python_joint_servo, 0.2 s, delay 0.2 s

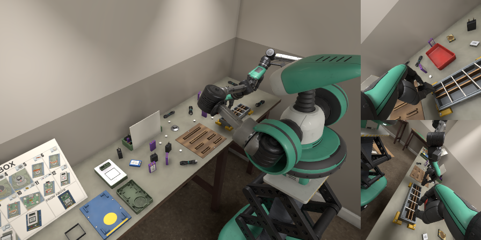R joints 126 76 -119 91 -41 78 99, 462 -331 173, 1 11 -99, 4 99 11, 3, tips 15 34 124, 16 60 125, 6 43 74, -10 40 66, -22 39 60. L joints 113 2 -107 93 65 -79 104, 497 -110 119, 3 1 -100, -99 -12 -3, 6, tips 15 -32 124, 16 -62 125, 6 -45 63, -10 -42 56, -22 -42 51. Torso joints 222. Base. Camera -204 863 964, 58 -52 -62, -67 -74 0
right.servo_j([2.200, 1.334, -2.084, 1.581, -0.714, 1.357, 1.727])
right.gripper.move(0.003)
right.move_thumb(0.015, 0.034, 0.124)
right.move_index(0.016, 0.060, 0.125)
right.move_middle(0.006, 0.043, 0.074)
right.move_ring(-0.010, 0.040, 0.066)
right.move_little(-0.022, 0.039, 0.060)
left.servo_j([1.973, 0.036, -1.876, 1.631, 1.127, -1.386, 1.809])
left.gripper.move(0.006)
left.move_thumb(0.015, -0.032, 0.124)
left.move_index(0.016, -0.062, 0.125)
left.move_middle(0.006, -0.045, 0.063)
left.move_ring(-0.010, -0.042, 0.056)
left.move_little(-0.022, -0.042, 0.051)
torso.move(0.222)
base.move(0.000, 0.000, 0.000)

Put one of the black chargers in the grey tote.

right.servo_j([2.203, 1.335, -2.082, 1.583, -0.715, 1.358, 1.730])
right.move_thumb(0.015, 0.034, 0.125)
right.move_middle(0.007, 0.043, 0.074)
right.move_little(-0.021, 0.039, 0.060)
left.servo_j([1.951, -0.028, -1.893, 1.668, 1.097, -1.384, 1.876])
left.gripper.move(0.000)
left.move_thumb(0.017, -0.049, 0.118)
left.move_index(0.018, -0.047, 0.119)
left.move_ring(-0.010, -0.043, 0.056)
left.move_little(-0.021, -0.041, 0.051)
